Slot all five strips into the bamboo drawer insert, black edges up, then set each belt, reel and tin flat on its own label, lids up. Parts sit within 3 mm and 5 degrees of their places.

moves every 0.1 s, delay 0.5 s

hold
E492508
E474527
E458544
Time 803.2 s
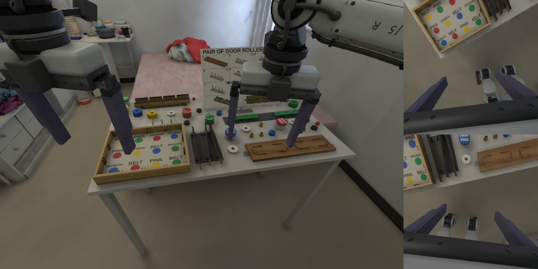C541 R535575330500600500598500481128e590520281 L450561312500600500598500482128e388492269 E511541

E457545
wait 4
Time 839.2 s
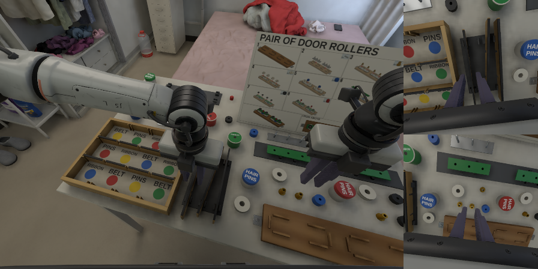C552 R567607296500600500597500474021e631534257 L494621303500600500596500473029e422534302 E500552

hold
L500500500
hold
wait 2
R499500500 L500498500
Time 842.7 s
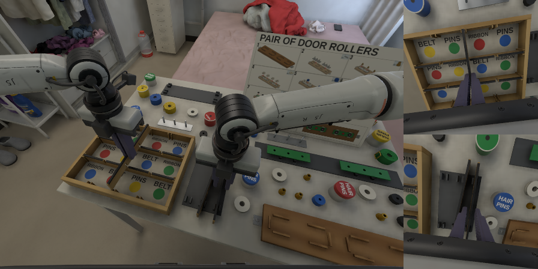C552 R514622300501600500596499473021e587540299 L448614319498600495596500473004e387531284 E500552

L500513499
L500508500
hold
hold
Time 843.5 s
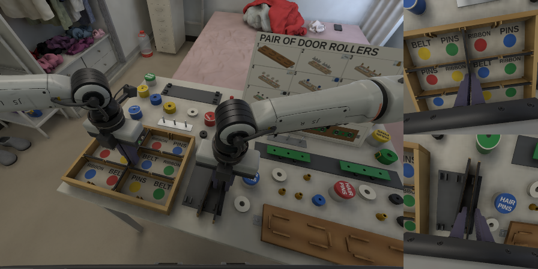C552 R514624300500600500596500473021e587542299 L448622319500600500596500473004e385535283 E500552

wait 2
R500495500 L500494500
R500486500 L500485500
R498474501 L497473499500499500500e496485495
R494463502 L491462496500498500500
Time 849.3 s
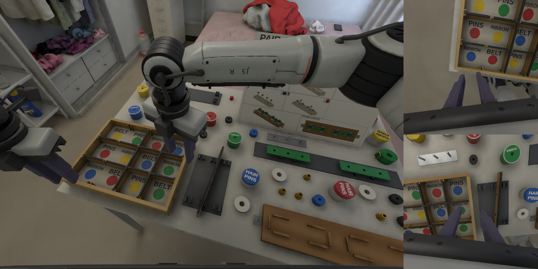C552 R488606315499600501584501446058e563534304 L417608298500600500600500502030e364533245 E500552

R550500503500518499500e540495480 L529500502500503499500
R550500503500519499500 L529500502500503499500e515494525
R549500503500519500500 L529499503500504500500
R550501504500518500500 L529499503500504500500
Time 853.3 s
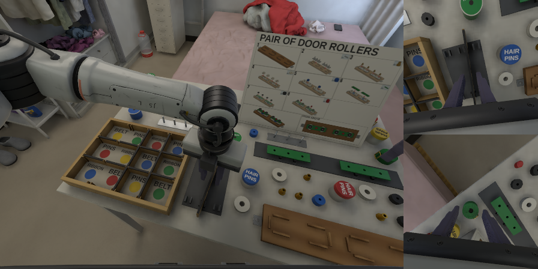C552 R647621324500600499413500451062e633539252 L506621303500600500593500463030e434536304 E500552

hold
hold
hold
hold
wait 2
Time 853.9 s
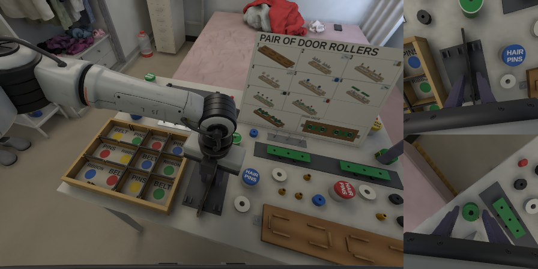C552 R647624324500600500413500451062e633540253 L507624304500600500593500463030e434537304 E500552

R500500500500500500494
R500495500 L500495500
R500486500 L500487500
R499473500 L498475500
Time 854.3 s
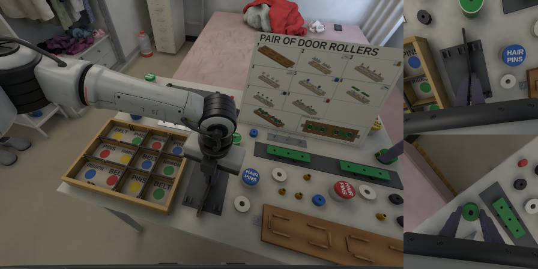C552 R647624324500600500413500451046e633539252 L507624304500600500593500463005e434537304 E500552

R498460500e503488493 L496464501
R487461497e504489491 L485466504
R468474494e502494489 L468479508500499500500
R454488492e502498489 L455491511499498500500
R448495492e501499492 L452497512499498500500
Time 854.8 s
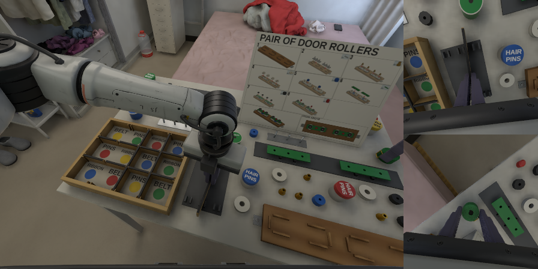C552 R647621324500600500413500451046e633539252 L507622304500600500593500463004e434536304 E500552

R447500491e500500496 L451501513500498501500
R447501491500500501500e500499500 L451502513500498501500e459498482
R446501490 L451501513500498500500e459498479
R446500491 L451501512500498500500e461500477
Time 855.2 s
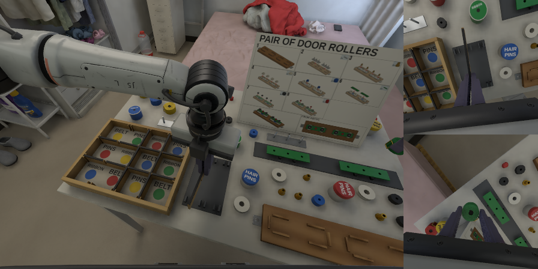C552 R640607323500600500413500451046e634535248 L499609306500600501593500464004e425529303 E500552

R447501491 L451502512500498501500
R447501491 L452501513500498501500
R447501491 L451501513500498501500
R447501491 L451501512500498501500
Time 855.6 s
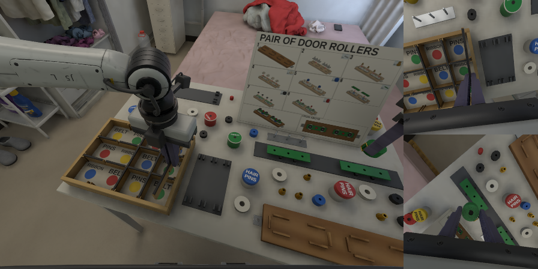C552 R618605319501600500413501451046e635534246 L478608311500600500594500467004e405528296 E500552

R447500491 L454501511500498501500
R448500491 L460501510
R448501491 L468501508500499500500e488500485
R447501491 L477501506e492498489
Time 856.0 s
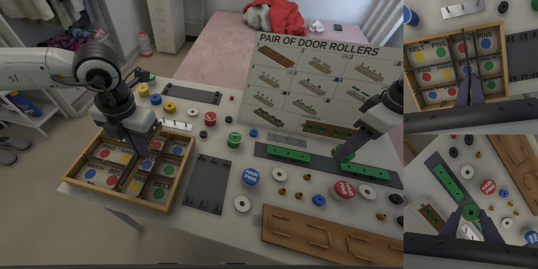C552 R594605315501600500413501451046e634534251 L457609317501600500595499470004e389528285 E500552

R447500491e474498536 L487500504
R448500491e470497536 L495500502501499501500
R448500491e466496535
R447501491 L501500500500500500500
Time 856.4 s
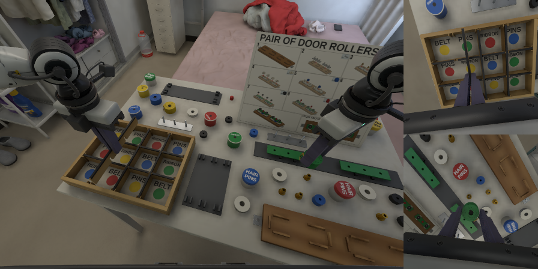C552 R571606311501600500413501451046e628534263 L437609322500600500596500472004e379530275 E500552

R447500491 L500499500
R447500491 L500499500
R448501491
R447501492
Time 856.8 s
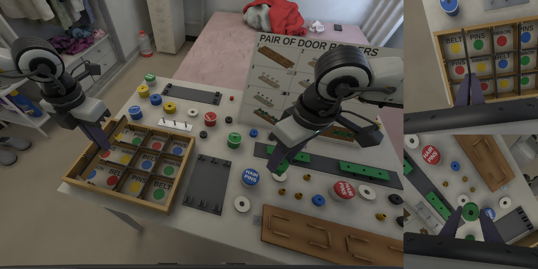C552 R548607307501600500413501451046e617534279 L430610324500600500596500473004e377530272 E500552

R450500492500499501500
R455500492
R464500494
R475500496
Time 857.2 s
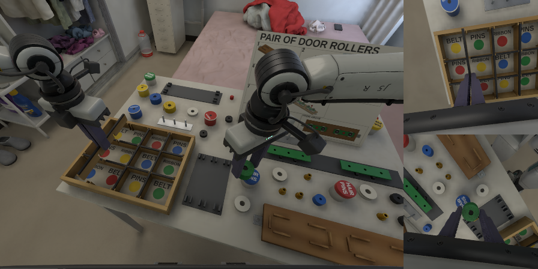C552 R524606303501600500413501451046e598532294 L430609324500600500596500473004e376529272 E500552

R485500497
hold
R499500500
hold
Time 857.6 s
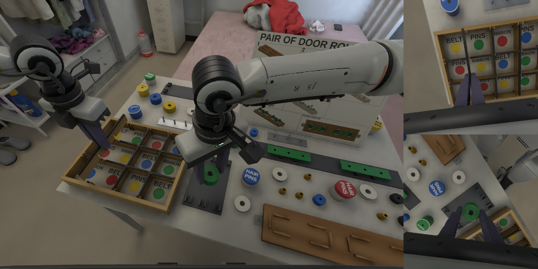C552 R503606299501600499413500450046e577533302 L430609323500600500596500473004e377529272 E500552

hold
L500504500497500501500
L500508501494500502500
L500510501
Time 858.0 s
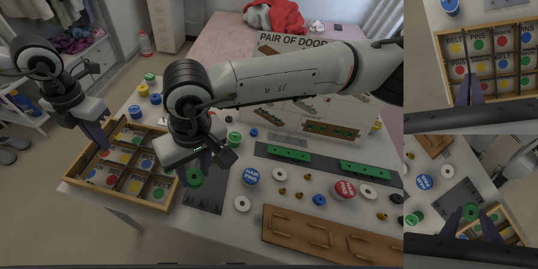C552 R495606298500600500413500450046e570533303 L430609323500600500596500473004e377529272 E500552

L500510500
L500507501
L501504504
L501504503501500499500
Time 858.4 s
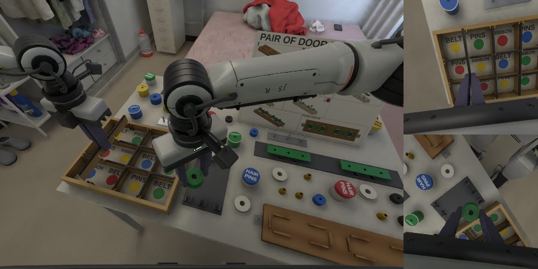C552 R495606298500600500413500450046e570533303 L430610324499600497596500473004e377530273 E500552

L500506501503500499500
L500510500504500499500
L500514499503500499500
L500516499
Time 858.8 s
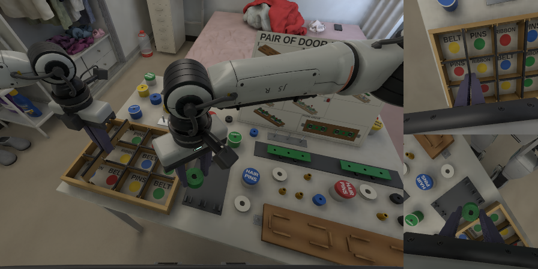C552 R495606298500600500413500450046e570533303 L430614324498600495596500473004e379531275 E500552

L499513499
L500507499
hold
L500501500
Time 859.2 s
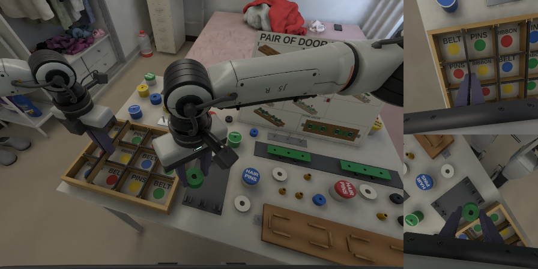C552 R495606298500600500413500450046e570533303 L430617324500600499596500473004e378532274 E500552

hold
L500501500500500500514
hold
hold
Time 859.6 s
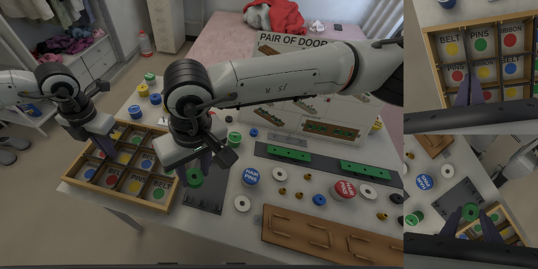C552 R495606298500600500413500450046e570533303 L430622324500600500596500473004e378534274 E500552

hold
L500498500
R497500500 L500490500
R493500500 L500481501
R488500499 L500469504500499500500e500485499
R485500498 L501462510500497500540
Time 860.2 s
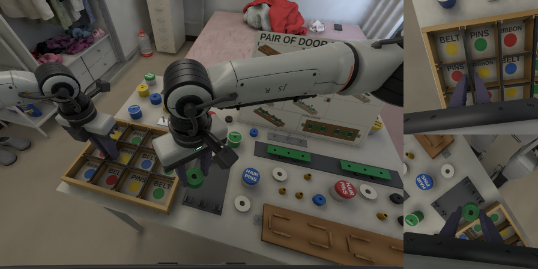C552 R495606298500600500413500450046e570533303 L430622324500600500596500473018e378534274 E500552

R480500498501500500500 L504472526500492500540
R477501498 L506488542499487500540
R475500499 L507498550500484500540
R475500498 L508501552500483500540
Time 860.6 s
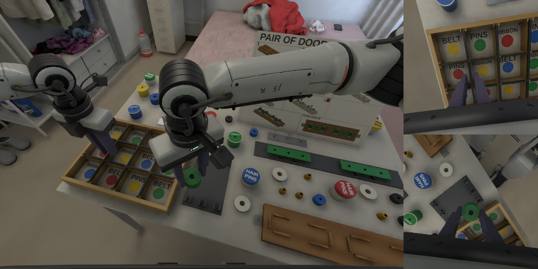C552 R493606298500600500413500450046e569534303 L430616324500600500596500473018e377533273 E500552

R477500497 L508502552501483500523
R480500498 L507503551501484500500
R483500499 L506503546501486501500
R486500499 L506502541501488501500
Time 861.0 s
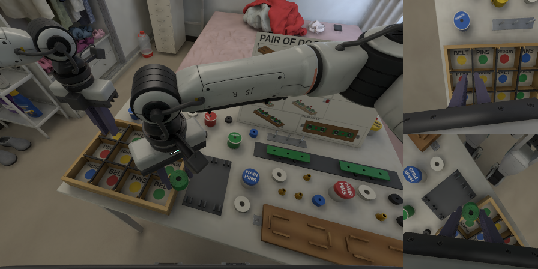C552 R484607297501600500413501450046e560534304 L432607338500600499599500488028e383529279 E500552

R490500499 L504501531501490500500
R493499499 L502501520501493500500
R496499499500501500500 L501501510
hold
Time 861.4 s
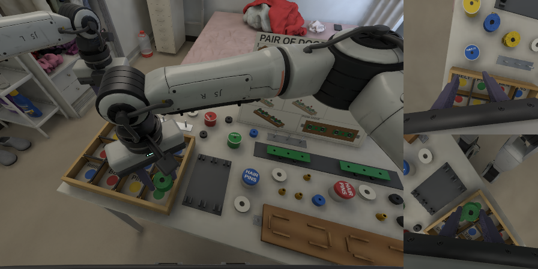C552 R474607296500600500413500450046e550535303 L435608360501600499599500512062e399531293 E500552

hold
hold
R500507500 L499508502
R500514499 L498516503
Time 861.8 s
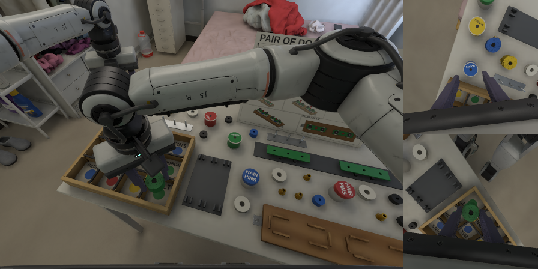C552 R470607296500600500413500450046e545535303 L437608371501600499597500525062e414534300 E500552

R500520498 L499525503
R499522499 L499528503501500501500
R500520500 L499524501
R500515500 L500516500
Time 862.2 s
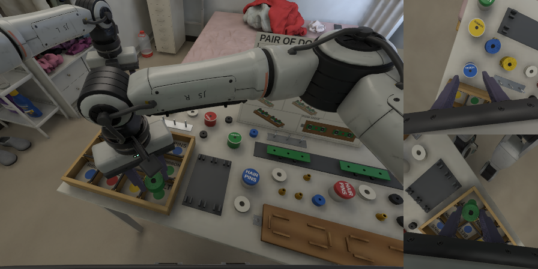C552 R470607296500600500413500451046e545535303 L437608372500600500597500525062e415534300 E500552

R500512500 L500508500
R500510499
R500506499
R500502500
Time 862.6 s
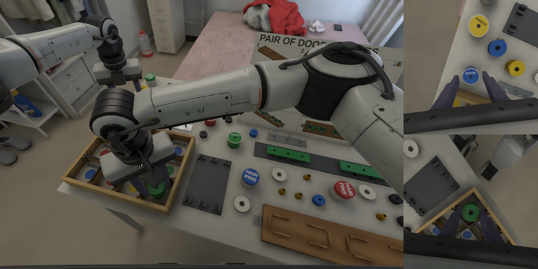C552 R470616295501600500413500451046e544539302 L436619373500600500597500525062e417539301 E500552

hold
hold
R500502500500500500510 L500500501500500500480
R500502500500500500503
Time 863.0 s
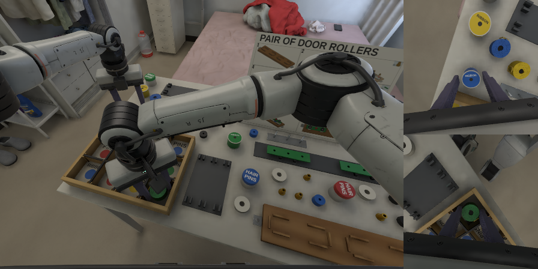C552 R470621295500600500413500451046e544542302 L436622373499600500597500525062e418541301 E500552

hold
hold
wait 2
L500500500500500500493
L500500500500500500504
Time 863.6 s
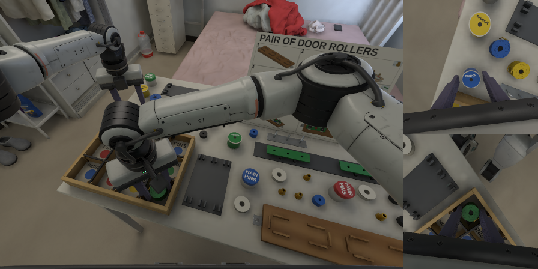C552 R470621295500600500413500451046e544542302 L436622373499600500597500525062e418541301 E500552

hold
hold
hold
hold
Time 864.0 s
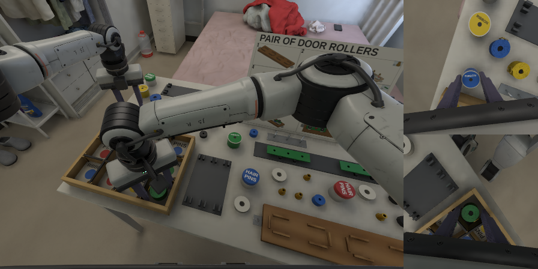C552 R470621295500600500413500451056e544542302 L436622373499600500597500525047e418541301 E500552

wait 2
R500490500 L500491500
R501479500 L500481499
R506468500 L500467499
R514464500500499500513 L501460496
R529474501 L502467482e476476491
R542489501499498500500 L504479467
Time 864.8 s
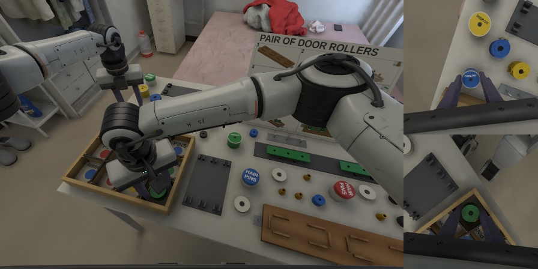C552 R470621295500600500413500451049e544542302 L436622373499600500597501525047e418541301 E500552

R550498501 L505491456
R553501501500498499500 L507498450
R554501501500498499500 L507502448
R554501501499498499500 L507503448
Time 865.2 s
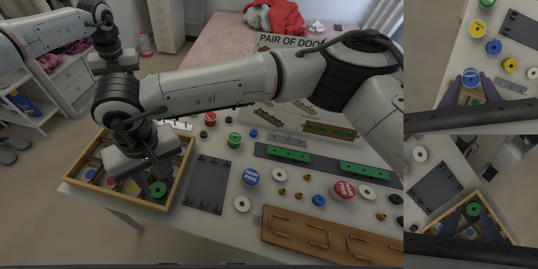C552 R475607295500600501413500450049e548535303 L437607371499600501597500525047e415535300 E500552

R554501501499498499500 L507503453
R554501501500498499500 L506502459e483498485
R554501501500498499500 L505502468e489496489
R553501501500498499500e551496471 L503502478499499500500
